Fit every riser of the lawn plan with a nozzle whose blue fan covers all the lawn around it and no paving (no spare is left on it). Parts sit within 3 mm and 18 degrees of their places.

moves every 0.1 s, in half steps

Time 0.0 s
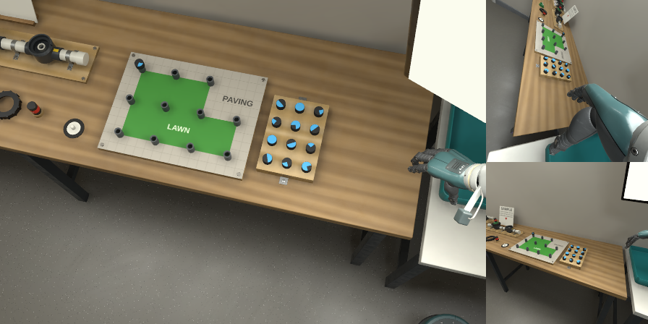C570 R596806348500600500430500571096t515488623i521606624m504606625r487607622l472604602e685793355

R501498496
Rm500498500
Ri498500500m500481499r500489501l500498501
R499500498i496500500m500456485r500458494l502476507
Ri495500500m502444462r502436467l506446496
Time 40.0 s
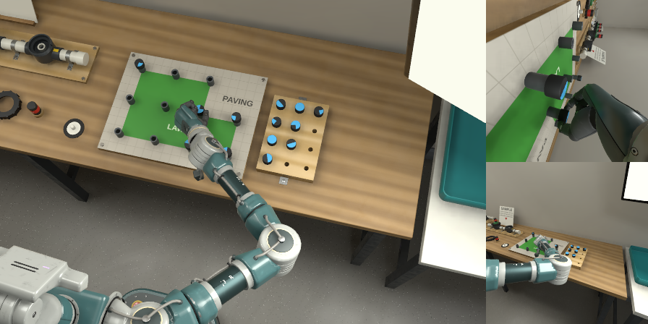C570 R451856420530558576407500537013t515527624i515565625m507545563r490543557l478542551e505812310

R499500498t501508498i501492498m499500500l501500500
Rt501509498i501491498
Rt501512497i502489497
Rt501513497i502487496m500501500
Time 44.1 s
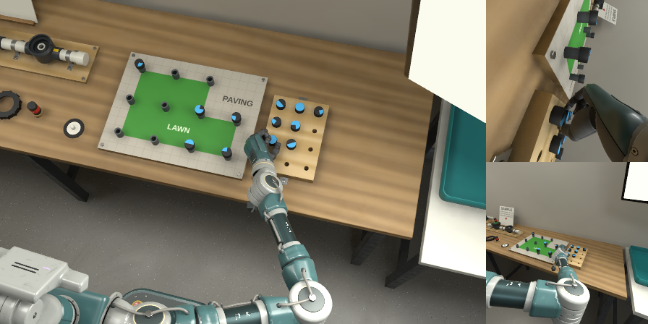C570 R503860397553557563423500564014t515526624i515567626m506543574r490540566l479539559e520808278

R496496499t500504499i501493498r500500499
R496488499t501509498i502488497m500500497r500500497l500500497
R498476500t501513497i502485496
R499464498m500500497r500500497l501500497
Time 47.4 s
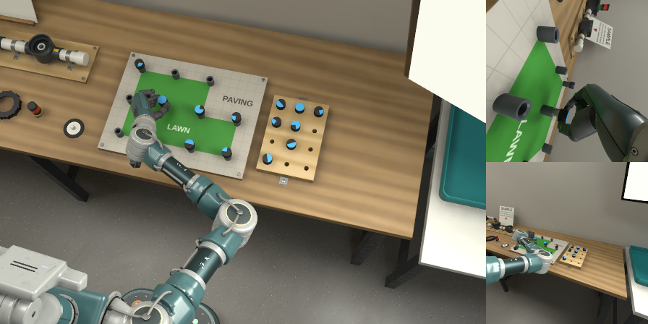C570 R424852427553557563423500564012t515527624i515564625m507545563r490542556l478541551e479823328

R499520498
R498512500
hold
hold
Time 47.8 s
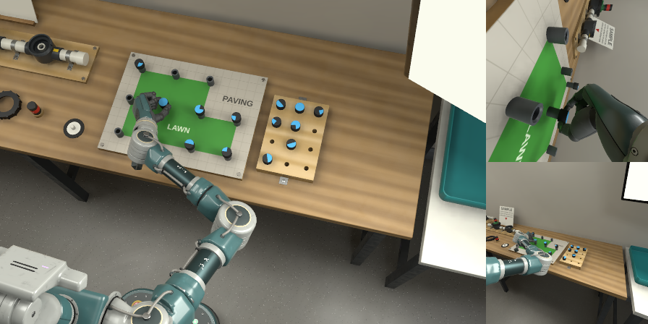C570 R424856427553557563423500564012t515527624i515564625m507545563r490542556l478541551e479824327

hold
Rt500507498i501493498
Rt499500500i500499500
R499498498t500499500i500501500
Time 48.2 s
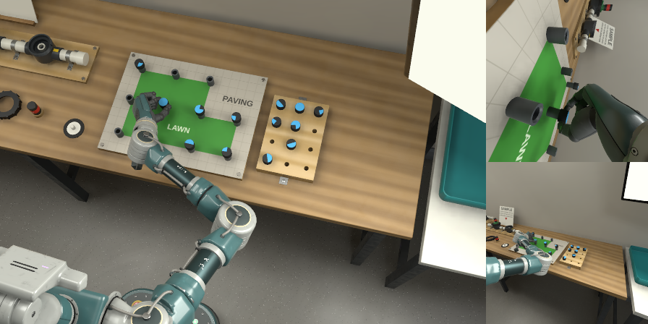C570 R424856427552557563423500564014t515526624i515565625m507545563r490542556l478541551e479824327

Rt500499500i500502500
Rt500498500i500502500
R498496500t500497500i500503500
R498484500t500496500i500503500
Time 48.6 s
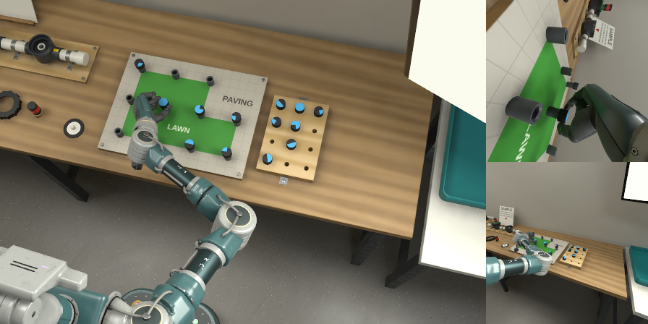C570 R424855427553557563423500564018t515523624i515568625m507545563r490542556l478541551e479824327

R500470498t500498500i500504500m500499504r500499502l500499502
R514462495500502500500i500503500m500500506r500498506l501498505e515478504
R529464493500506500500m500500506l500499504e523476500
R554472489500512500500i500501500m500500506
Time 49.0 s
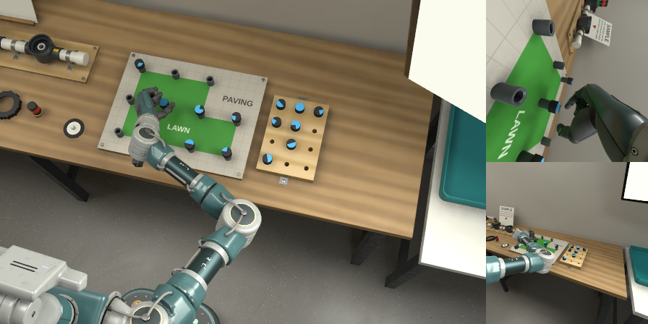C570 R429848426554557562425500566021t515522624i515572625m507544569r490540562l478540555e482821327

R576480486500516498500m500499505r500500502l500500502
R593488483500520498500m500500502r500500502
R600496480500522500500m499500502r500500502
R604498481500524500500r500500502l500500502
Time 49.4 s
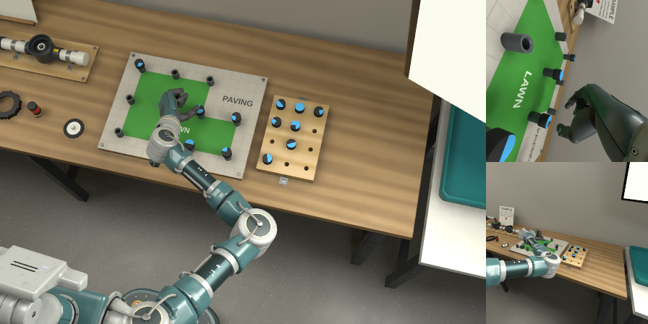C570 R449846422563557553435500576021t515522624i515572625m506544573r490540564l478540557e491819321

R606500482500524498500r500500502e544490464
R606500482500522498500m500500501r500500502
R606498480500522498500l501500501
R606498480500524500500
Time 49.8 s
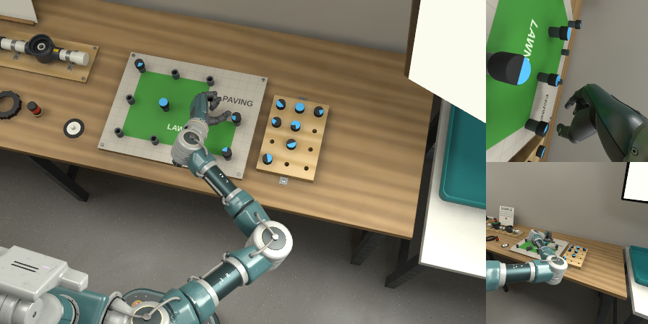C570 R472846418571556543449500586021t515522624i515572625m506543574r490540566l478540559e500818313

R606500482500524498500
R606506482500522498500l500499501
R604512481500522498500e524492469
R593520483500520500500e519494474
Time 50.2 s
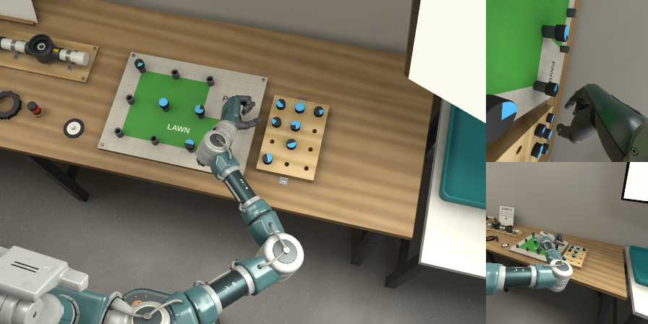C570 R495848414577556531463500593021t515522624i515572625m506543574r490540566l478539560e506817306

R580526486500518500500e514498479
R556530490500512500500
R537524493500508498500
R516514496
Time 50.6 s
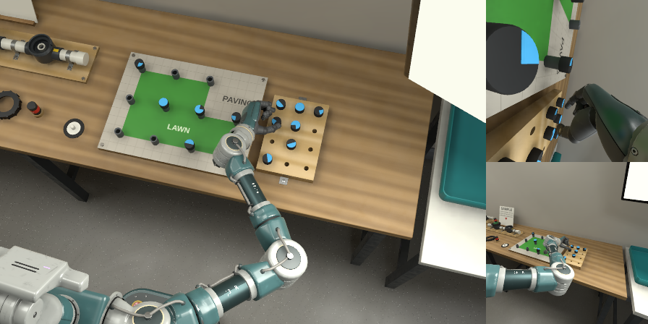C570 R506854412579556524471500596021t515522624i515572625m506543574r490540566l478539560e508817303

hold
hold
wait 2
R496510499
R496520499
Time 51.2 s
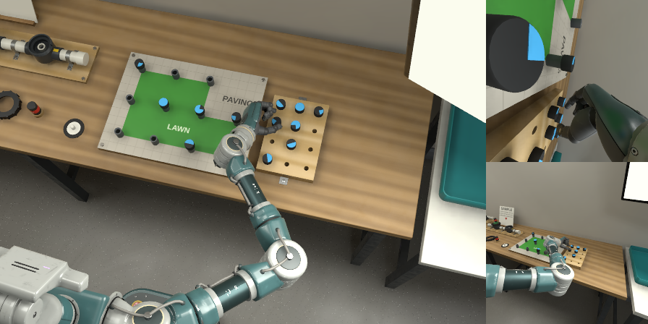C570 R506855412579556524471500596021t515522624i515572625m506543574r490540566l478539560e507817302

R497526497
R499522498t500502500i500497500
R499516498t500504500i500495500
R498508500i500495500
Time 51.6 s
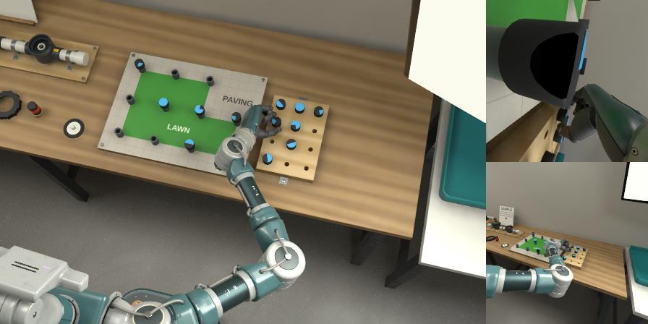C570 R506860412579556524471500596018t515523624i515570626m506543574r490540566l478539560e507820302

Rt500503501i500495500
Rt500503501
Rt500503500
R499496498t500505499i500494499r500500499
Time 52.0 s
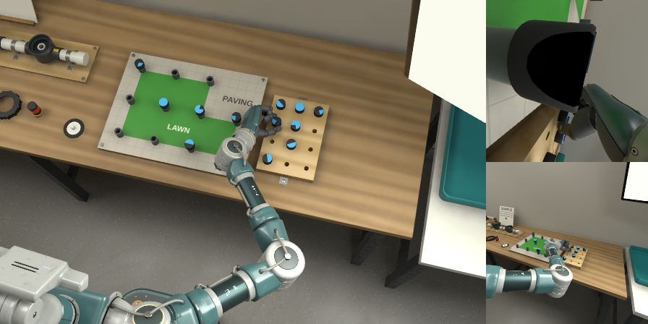C570 R506860412579556524471500596014t515526625i515567626m506543574r490540566l478539560e506820302

R499486498t501509497i501489497m500500497r500500497l501501498
R498476500t501510497i502487496
R498462500t501509498i502490497m500500497r500500497l501501497
R496454499t501512497i502488497m500500497r500500497l501500497
